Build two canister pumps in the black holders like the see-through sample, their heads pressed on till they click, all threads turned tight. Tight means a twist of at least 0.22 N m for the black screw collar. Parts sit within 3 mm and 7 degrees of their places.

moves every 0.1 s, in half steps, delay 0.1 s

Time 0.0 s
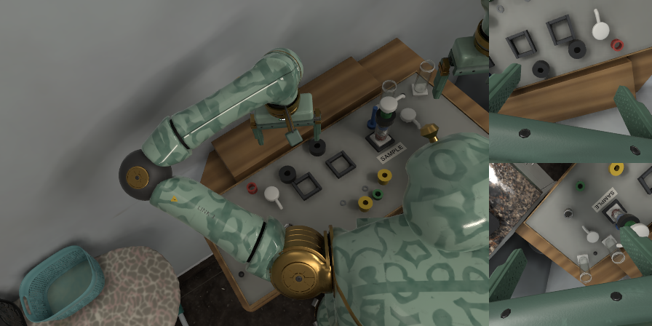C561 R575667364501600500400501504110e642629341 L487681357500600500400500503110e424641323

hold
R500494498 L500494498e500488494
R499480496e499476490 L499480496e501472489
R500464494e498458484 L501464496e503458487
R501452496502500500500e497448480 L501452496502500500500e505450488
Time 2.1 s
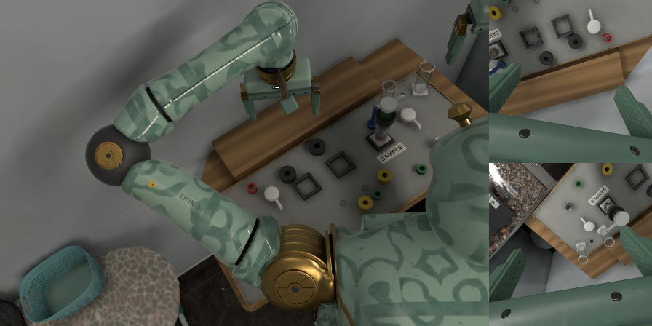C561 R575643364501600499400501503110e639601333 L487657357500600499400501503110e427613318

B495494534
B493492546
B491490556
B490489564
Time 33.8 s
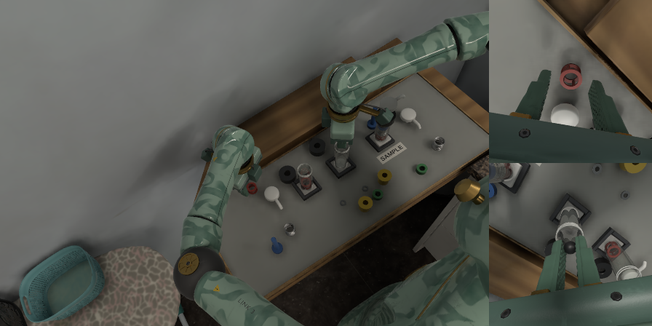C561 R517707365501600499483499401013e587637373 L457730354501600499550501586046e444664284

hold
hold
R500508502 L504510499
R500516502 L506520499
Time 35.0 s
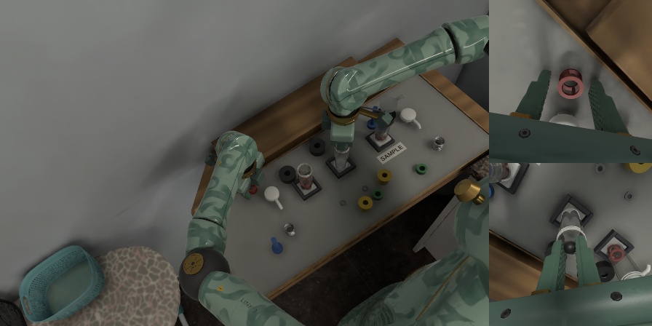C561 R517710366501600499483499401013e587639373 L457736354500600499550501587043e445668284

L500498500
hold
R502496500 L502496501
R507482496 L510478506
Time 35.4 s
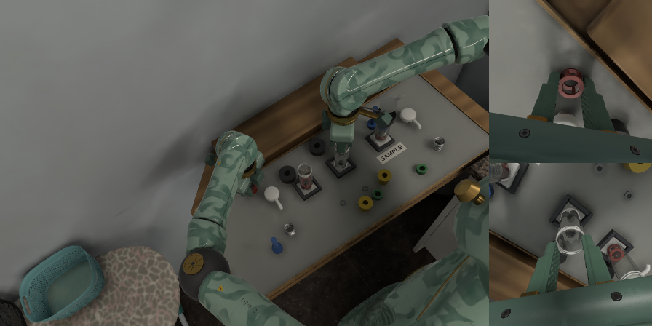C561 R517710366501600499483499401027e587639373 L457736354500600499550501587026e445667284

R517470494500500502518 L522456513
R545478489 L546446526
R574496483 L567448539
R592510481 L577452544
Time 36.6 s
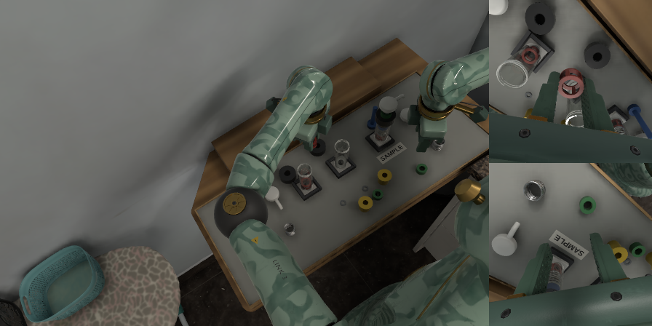C561 R566715366500600499483499401045e634641372 L502707368500600499550500587026e465651305

R570550534 L580472488
R545552524 L556494492
R519546510 L530512495
R504528501 L510512498
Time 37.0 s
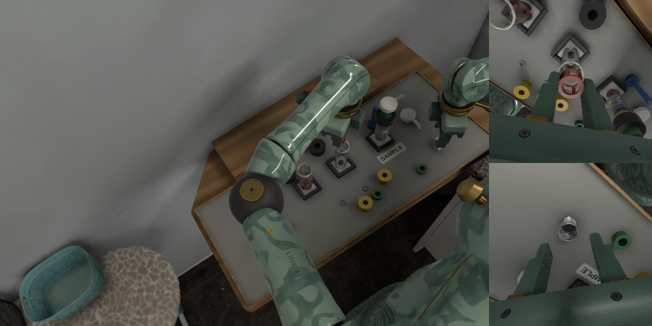C561 R579726373501600498483498401045e647647366 L517703366500600499550501586026e472647309

R500508500 L501504498
hold
hold
hold
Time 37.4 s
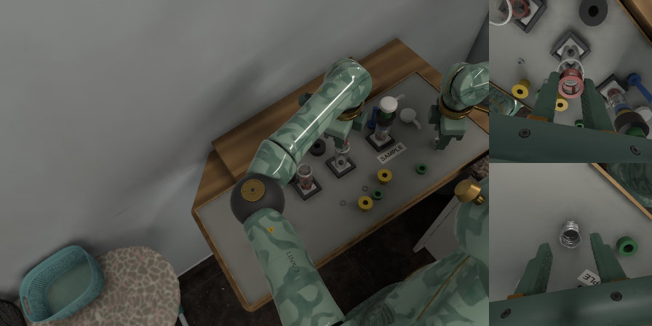C561 R579729373501600499483499401045e647649366 L518704366500600499550501587026e473648309

hold
hold
R498498499
hold
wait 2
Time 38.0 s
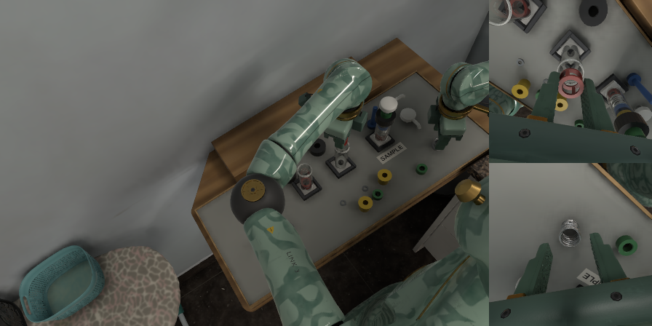C561 R579728373501600499483499401045e646649366 L518704366501600499550501587026e473648309

R503512497 L502506500
R507526496 L503514497
R505530497 L503520497
R501524498 L501520498
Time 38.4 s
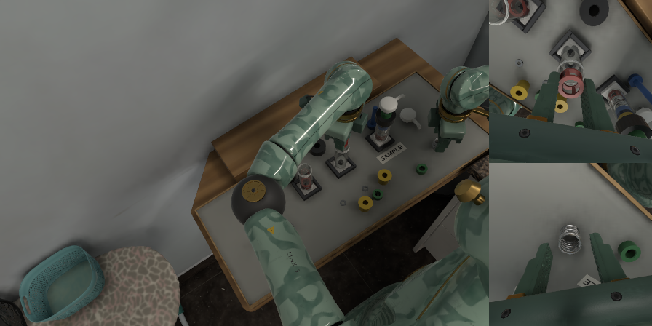C561 R579732372501600499483499401045e646650366 L518707366500600499550501587026e473649309

R501516498 L500514498
R502508500 L500508500
R500502500
hold
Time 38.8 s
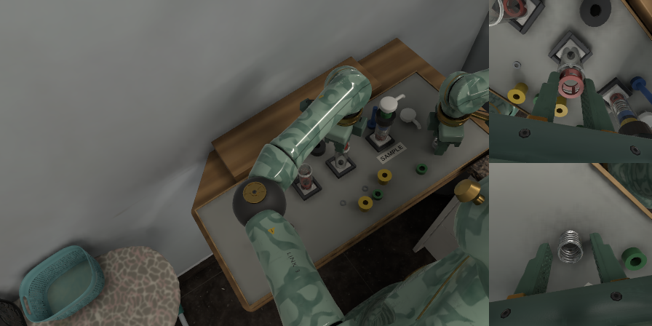C561 R580735372501600499483499401045e646652367 L518710366501600499550501587026e473651309

R500498498500500500477 L500498498500500502514
hold
hold
R500500500
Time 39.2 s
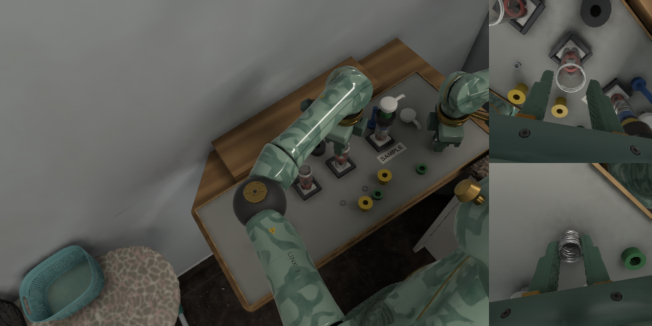C561 R579735372501600499483499401026e646652367 L518709366500600499550501587040e473651309

R500496500 L500496498
R495472497500500500496 L498482492500496500500
R485448491 L495472481500492500505
R462434479 L484484452500486500500
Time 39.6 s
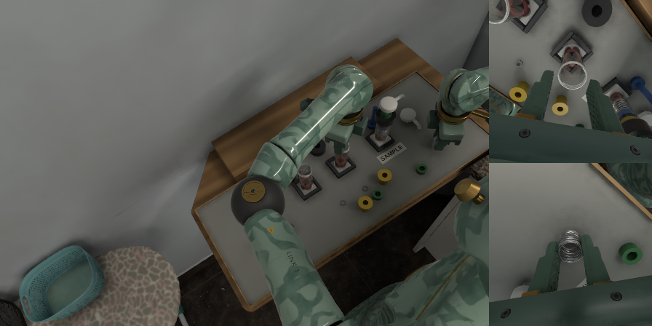C561 R579731372501600499483499401026e646651367 L518707365500600499548501588042e473650309

R436434469e447466526 L473506424500478498500
R420444460e423466532 L463522410500470498500
R414454460e413470530 L460532405500466500500
R413460464e409474525 L452536409498464500500
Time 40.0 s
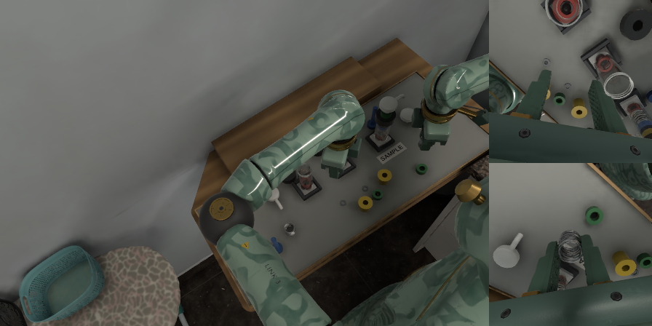C561 R564718365501600499483499401026e636644371 L512709349500600500531500595045e460647302

R410460471e404472518 L440536416498464499500
R405460483 L426536428498464499500
R403460493 L416536439498464500500
R405458507 L413536448498466500500
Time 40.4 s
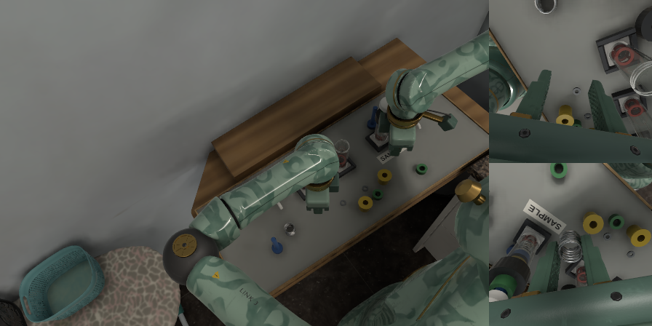C561 R544710360502600499483499401026e615638376 L497717332500600500504500600045e444649288

R407460517 L418540453500470500500
R410466519 L442542465500478500500
R416476519 L466540482498486500500
R442498515 L486524493
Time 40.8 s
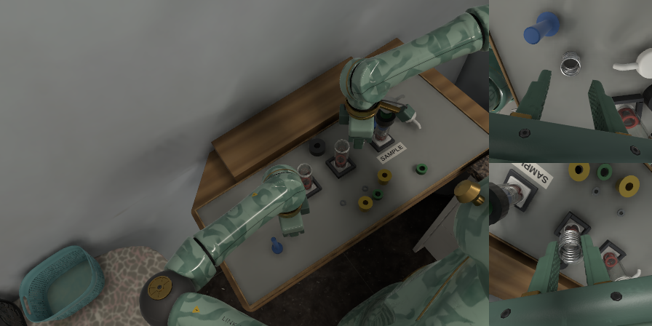C561 R523702363502600499483499401026e596633374 L482726323501600499484501599045e434654272

R469516510
R489512505
R498504500
hold
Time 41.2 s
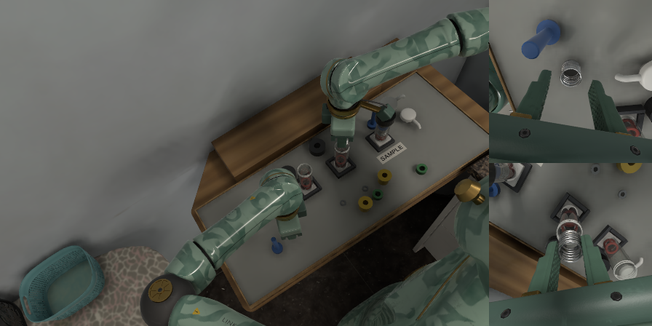C561 R517703365501600499483499401026e588635373 L481728323500600499483501598045e434655271

hold
hold
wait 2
R504500499
hold
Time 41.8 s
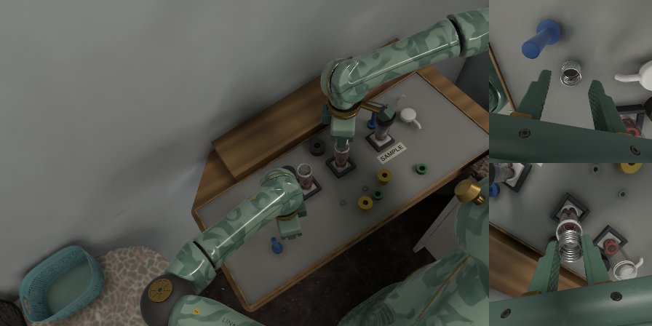C561 R517704365501600499483499401026e588635373 L481728323500600499483501599045e434655271

hold
R500498500
hold
R500504500 L500504500
R498516500 L500514500
R496518501 L500522500
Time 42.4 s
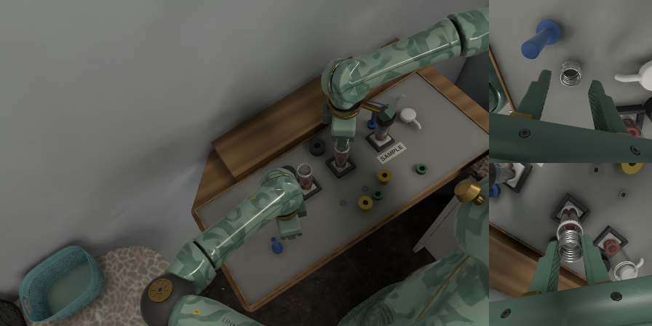C561 R517704365501600499483499401026e588635373 L481728323500600499483501599045e434656271

R498510500 L500522498
R500510500 L501518498
R502516500 L501516498
R502518500 L500512500
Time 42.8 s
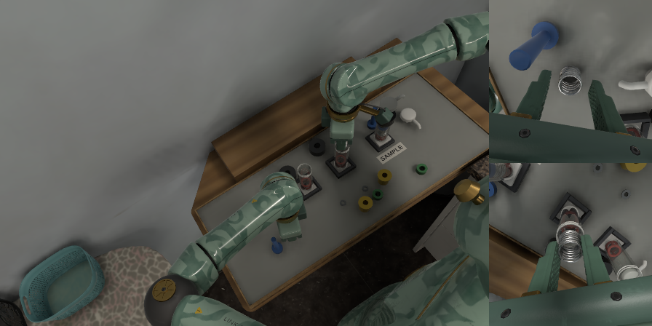C561 R517707365501600499483499401026e587638373 L481733323500600499483501599045e434658271

R500512500 L500506500
L500502500
hold
hold
